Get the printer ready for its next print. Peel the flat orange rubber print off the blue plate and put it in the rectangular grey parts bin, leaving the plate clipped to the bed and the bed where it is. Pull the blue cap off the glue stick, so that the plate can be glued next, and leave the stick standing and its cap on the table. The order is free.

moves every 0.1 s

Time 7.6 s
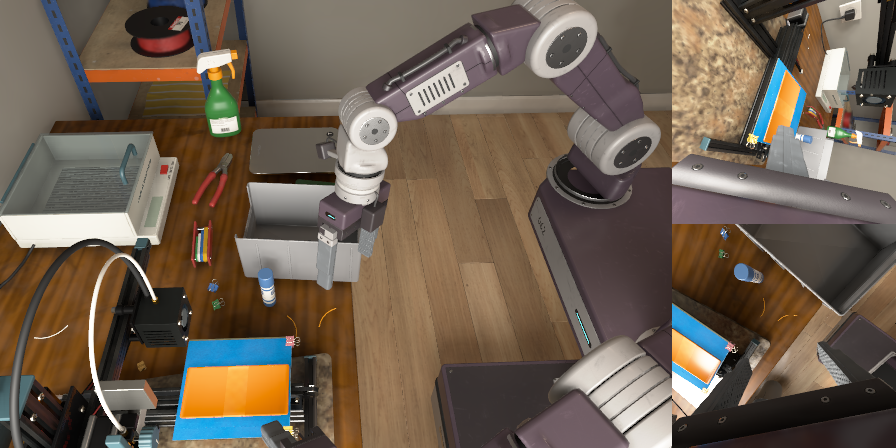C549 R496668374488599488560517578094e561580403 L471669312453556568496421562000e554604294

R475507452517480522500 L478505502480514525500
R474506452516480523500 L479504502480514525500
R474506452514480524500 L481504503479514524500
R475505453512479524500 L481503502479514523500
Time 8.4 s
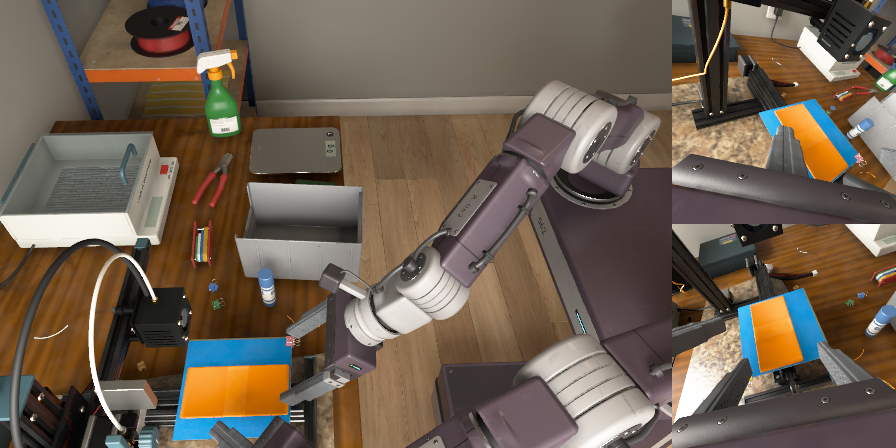C549 R477672336435576500502502600094e564596376 L455673312441557557560484578000e549611298

R496501494501495506500 L495500501491505509500
R499500500 L498499501495502504500
R500499502
hold
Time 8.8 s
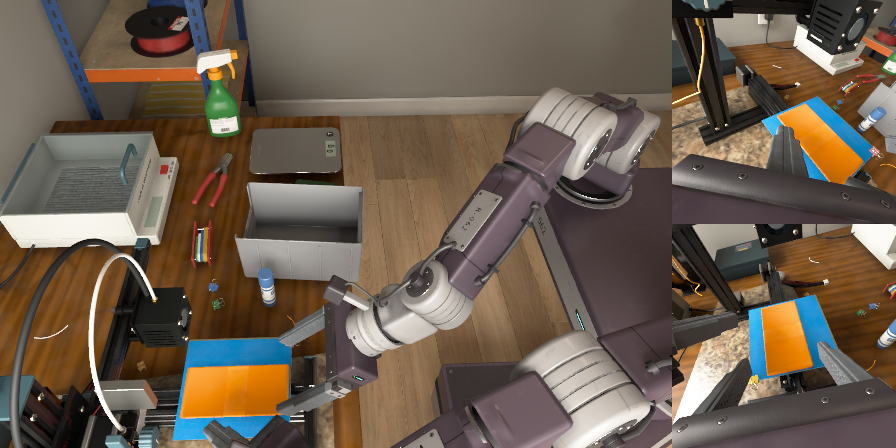C549 R475673333430571497496500600094e564597376 L452673313439557554566500575000e549611299

hold
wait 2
R502499503
R502498503 L502498502
R502498502
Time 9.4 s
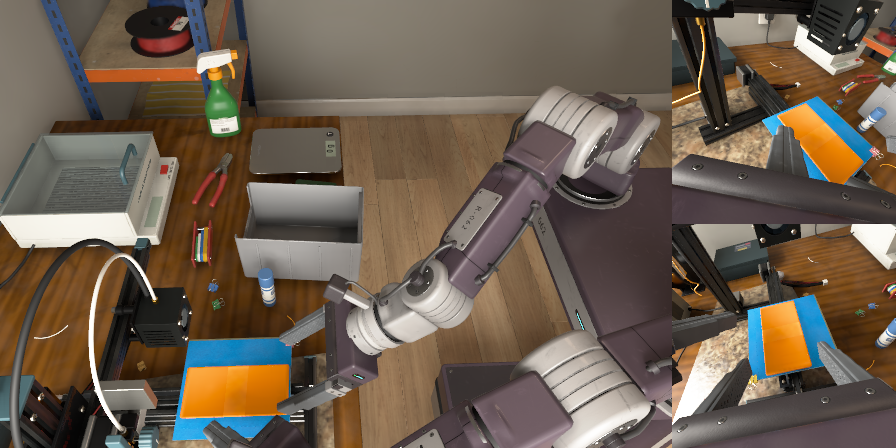C549 R475673333430571497496500600094e564596376 L452673313439557554566500575000e549610299

hold
L502499501
hold
R500501501 L500500502
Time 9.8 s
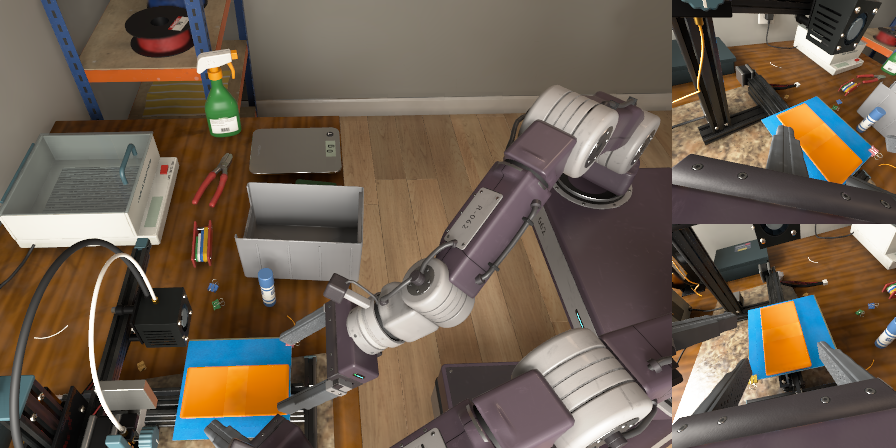C549 R475672333430571497496500600094e564596376 L453673313439557554566500575000e549610299

R497505501 L497504505
R494512501 L494510508
R491520501 L491516511
R491522501 L491519511
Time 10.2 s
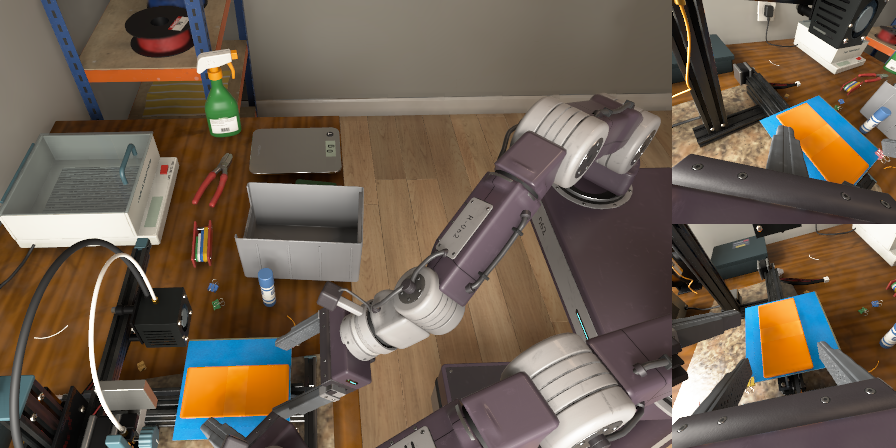C549 R472678333430571497496500600094e562601375 L450678316439557555566500575000e547615301

R495519501 L494519508
R499513500 L498515504
R501506500 L501510502
R501502501 L502507501
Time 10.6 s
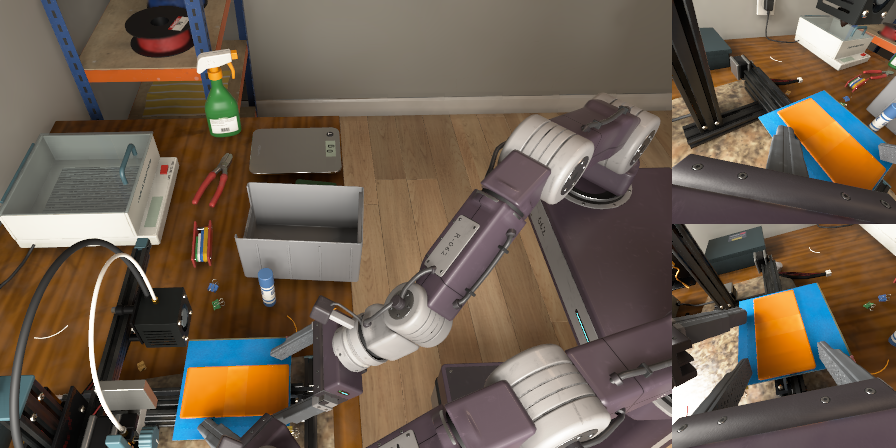C549 R471684333429571497496500600094e560605374 L448684317438557555566500575000e545621301

L502508501
hold
hold
hold
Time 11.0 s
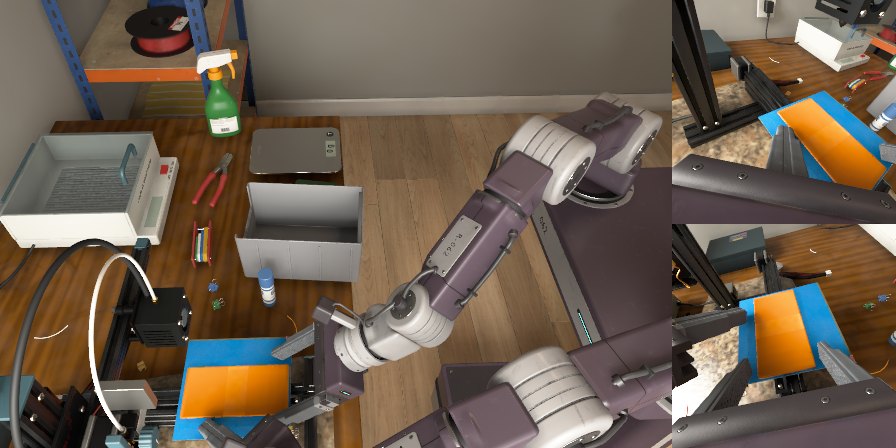C549 R471684333429571497496500600094e560606374 L448684317438556555566500575000e545622301

R500501501500500500472 L501508502
hold
hold
hold
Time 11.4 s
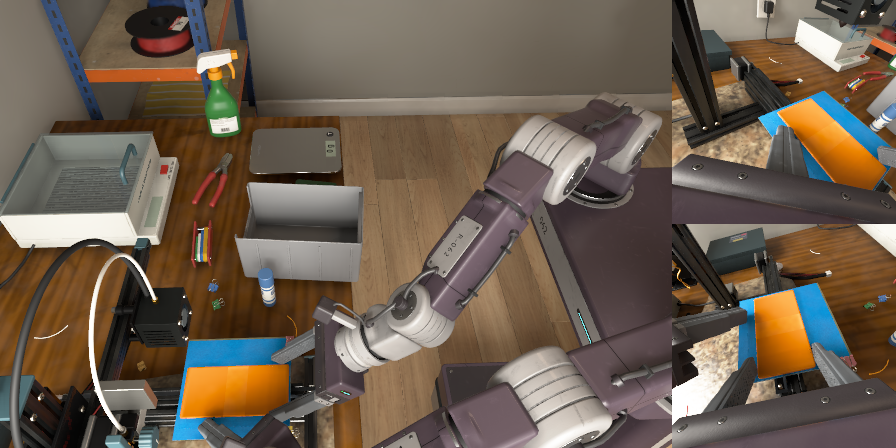C549 R471684333429570497496500600079e560606374 L448684317438556555566500575000e545622301

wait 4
R500499501
R500496501
R499489501
R498483501
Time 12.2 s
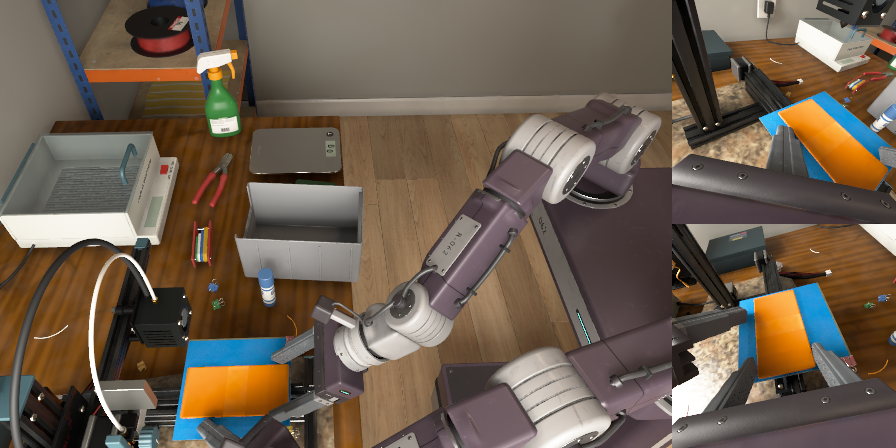C549 R471683333430571497496500600079e560605374 L447684317438556555566500575000e545622301

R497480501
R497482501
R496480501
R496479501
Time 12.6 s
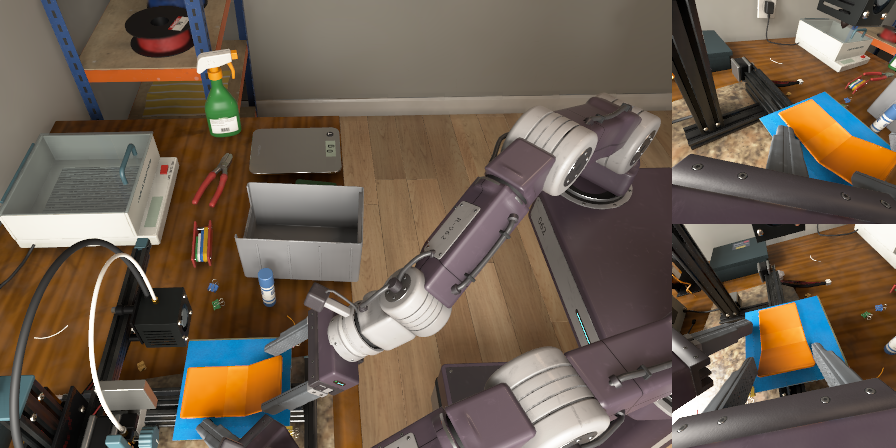C549 R469676333430571497496500600079e560603375 L447684317438556555566500575000e545622301

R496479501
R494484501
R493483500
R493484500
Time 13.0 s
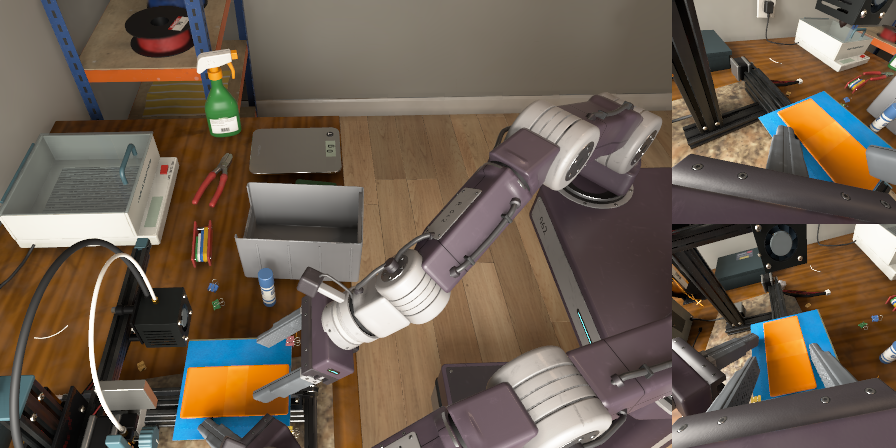C549 R467668333429571497496500600066e560602376 L448684317438556555566500575000e545622301

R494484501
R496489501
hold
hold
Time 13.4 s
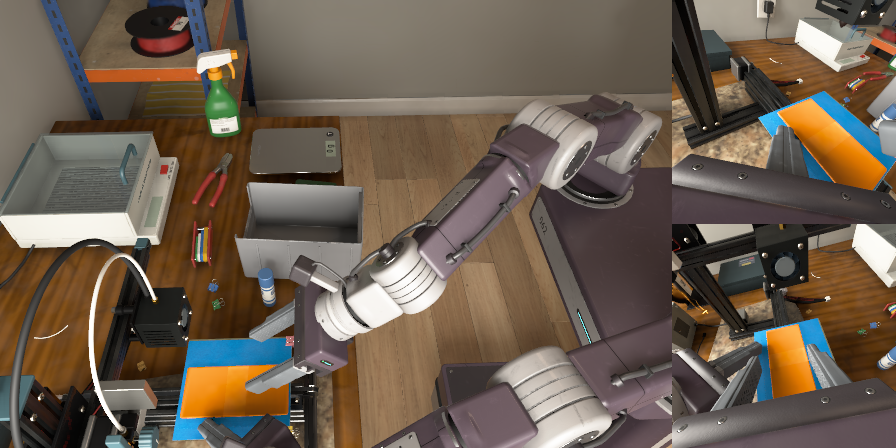C549 R465663333429571497496500600066e559602376 L448684317438556555566500575000e545622301

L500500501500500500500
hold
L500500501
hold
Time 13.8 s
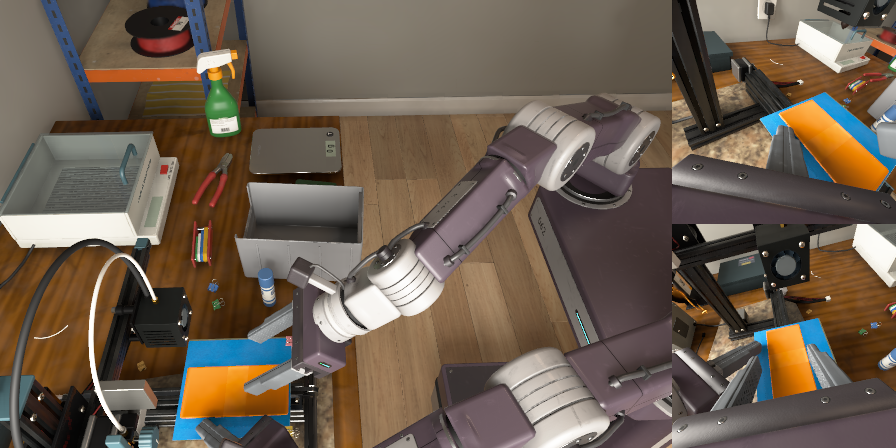C549 R465664333429571497496500600066e560602376 L447684317437555555566500575000e545622301

hold
R502499501500500500528
R504503501 L501501501
R507509501 L501503501
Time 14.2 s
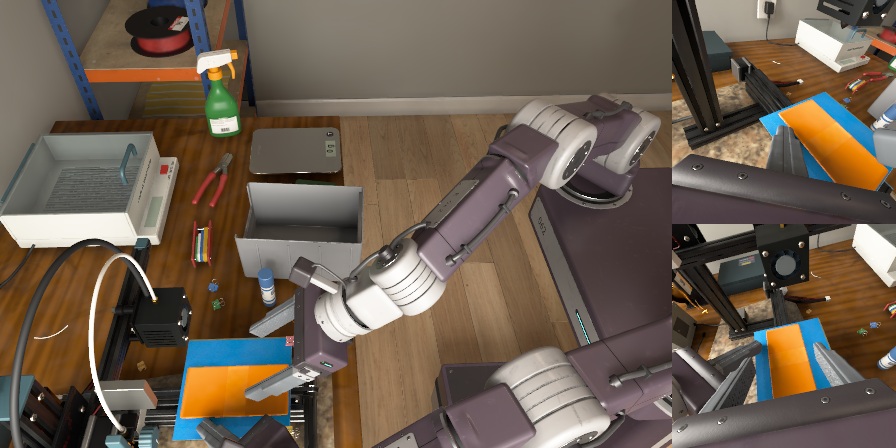C549 R465664333429571497496500600083e560601376 L447683317437555555566500575000e545622301

R510516501 L502505501
R511523501 L502507501
R510528501 L502508501
R507530500 L502509501
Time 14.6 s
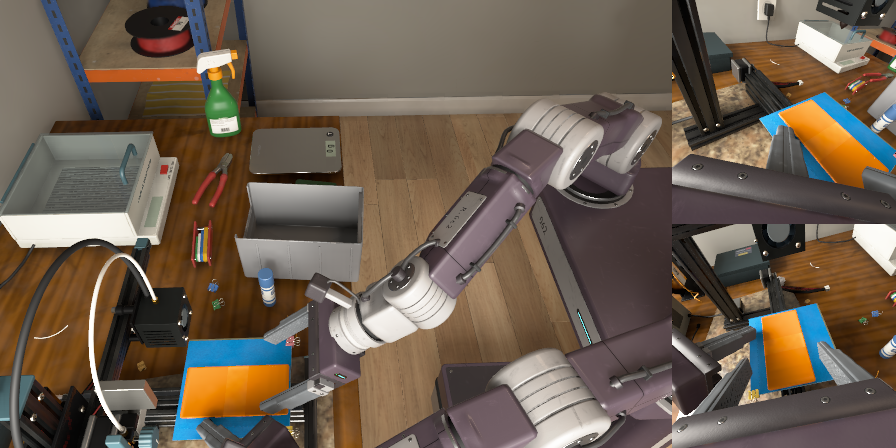C549 R470673333429571497496500600094e561601375 L447684317437555555566501575000e545623301

R504528500
R502523500
R500515501
R499508501
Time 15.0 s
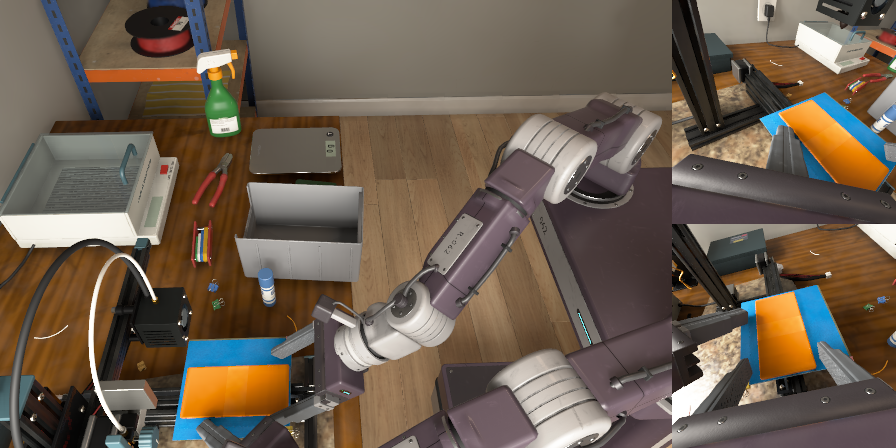C549 R471683333429571497496500600094e560606374 L447684317437554555566501575000e545623301

R500504501
R500502501
hold
hold
R499501500500500500472
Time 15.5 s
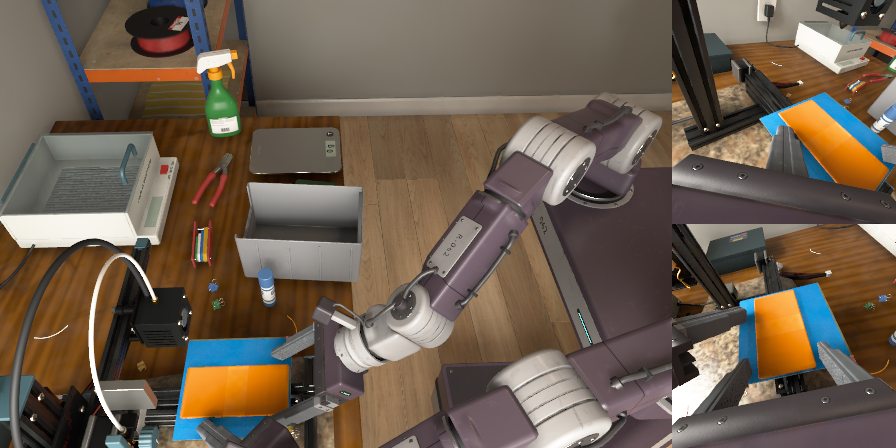C549 R471684333429570497496500600094e560606374 L447684317437554555566501575000e545623301

hold
hold
hold
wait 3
R500498501
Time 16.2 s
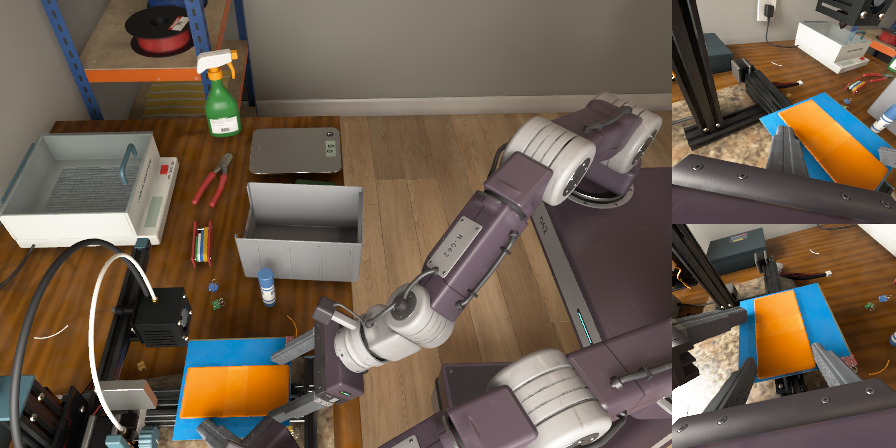C549 R471684333429570497496500600079e560606373 L447684317437554555566501575000e545623301

R499495501
R499490500
R498485500
R497483500
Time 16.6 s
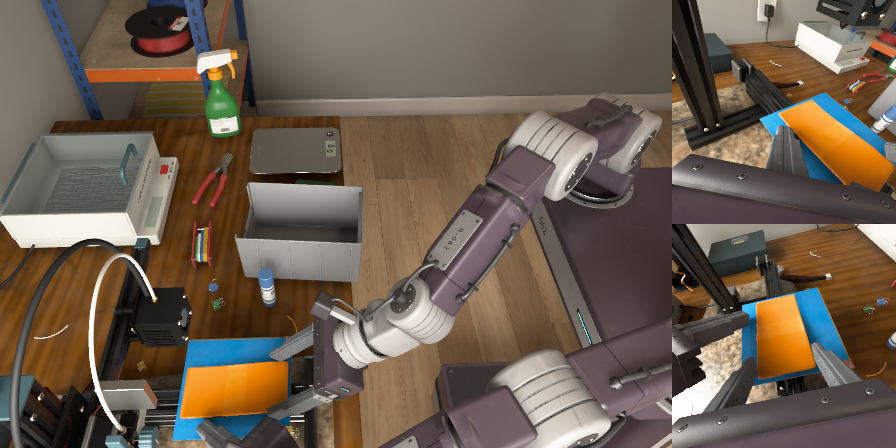C549 R471681333429571497496500600079e560604374 L447684317437554555566501575000e545623301

R496482500
R495483500
R494483500
R493482500
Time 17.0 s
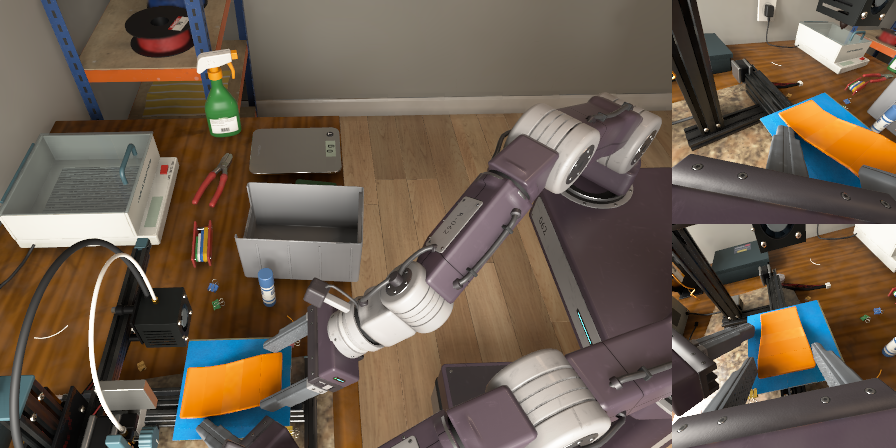C549 R469673333430571497496500600079e560602375 L447684317437554555566501575000e545623301

R493482500
R493482500
R493484500500500500500
R494484500
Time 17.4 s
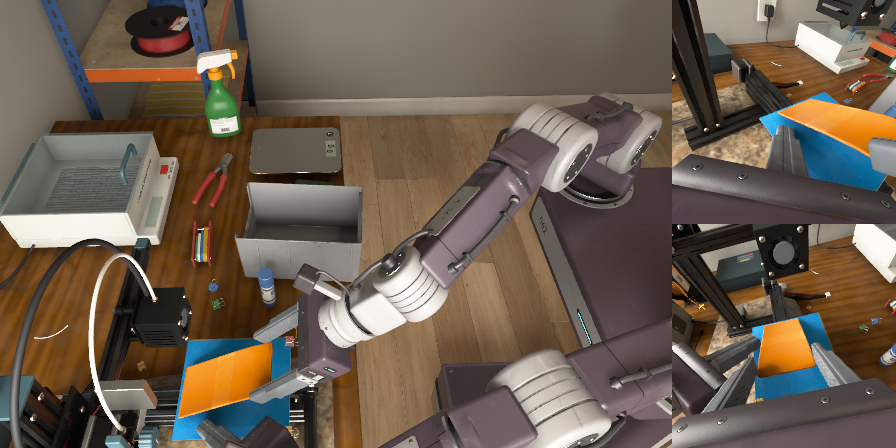C549 R466666332429571497496500600079e559603376 L447684317437554555566501575000e545623301

R496483501
R500481501
R504479501
R506483500
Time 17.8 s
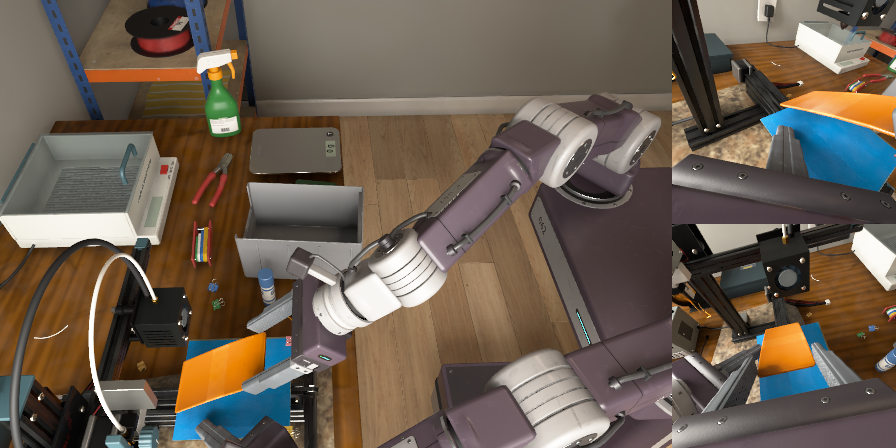C549 R465659332429571497496500600079e560601377 L447684317437554555566501575000e545623301

R503490500
hold
hold
R499500501
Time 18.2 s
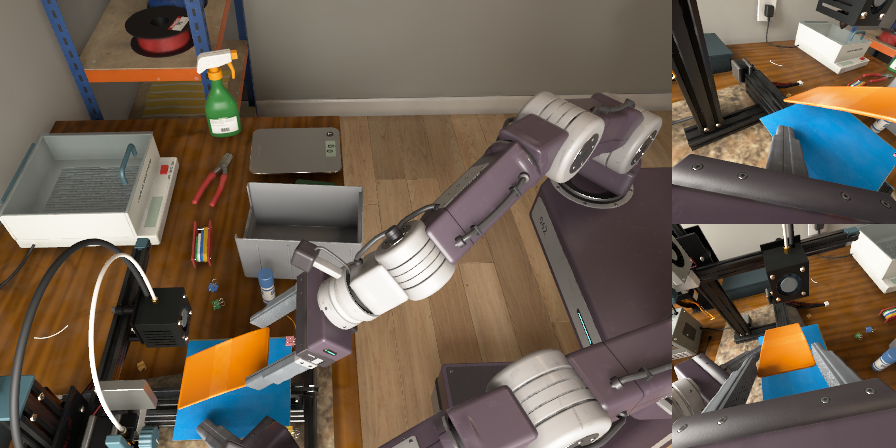C549 R466656332429571497496500600079e561599377 L447684317437554555566501575000e545623301

hold
R500500501
hold
R501498505 L502507501
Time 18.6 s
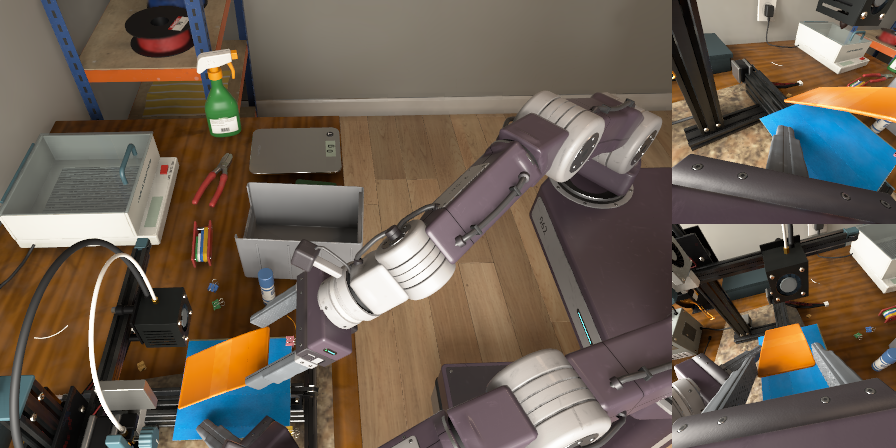C549 R466656333429571497496500600079e561599377 L447684317437554555566501575000e545623301

R502495513 L502504501
R504491527500501499500 L504497500
R508487542500502497500 L507488498
R512484553500502496500 L509480495
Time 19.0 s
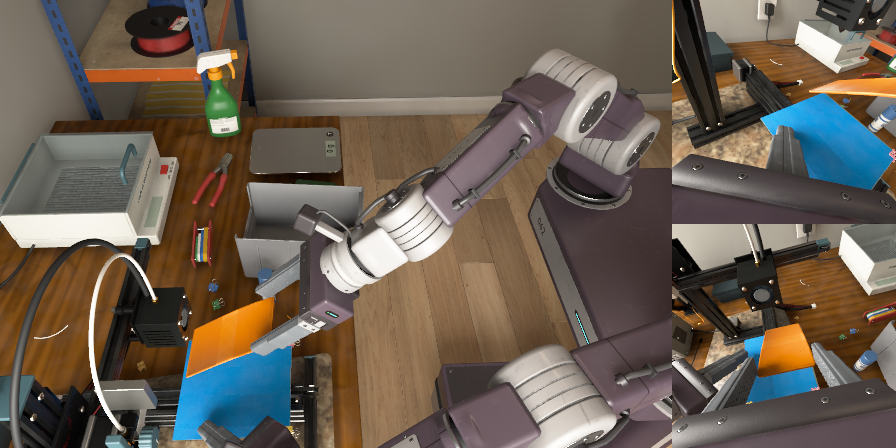C549 R467653343431572498497500600079e563589384 L448682316438556555566500575000e546619301

R515484558500502496500 L512477493
R514486560500502497500 L512481493
R513488560500502497500 L510487494
R512491560500502497500 L506493496
